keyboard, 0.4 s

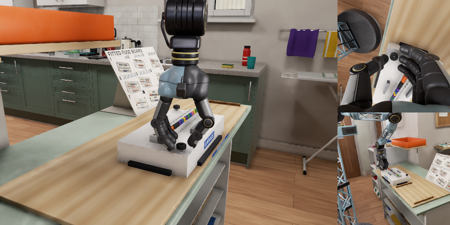R 36 248 616, 0 100 1, -99 0 16, 27, tips 0 -26 175, 30 23 178, 0 24 178, -30 23 178. Camera 352, 1 29 96, 100 -2 0

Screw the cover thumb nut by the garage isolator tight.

> a1 r1 s1 q41 l1 thumb 0 0 1
